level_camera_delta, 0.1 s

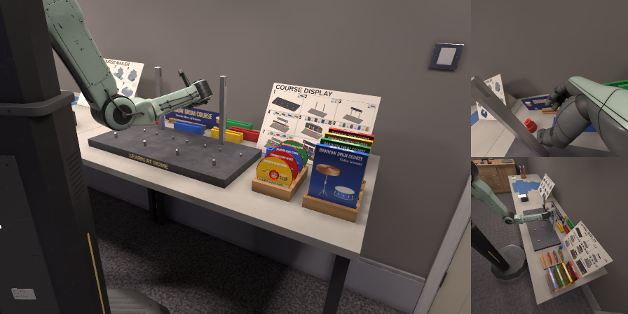R -246 334 1298, -77 49 40, 46 1 89, 55, tips 19 19 149, 30 92 150, 8 95 150, -14 49 79. Base. Camera 485, 2 41 91, 100 -4 0

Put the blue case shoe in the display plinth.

R513529526484497466499t500500500i500500500m500499500r500500501 B500500500
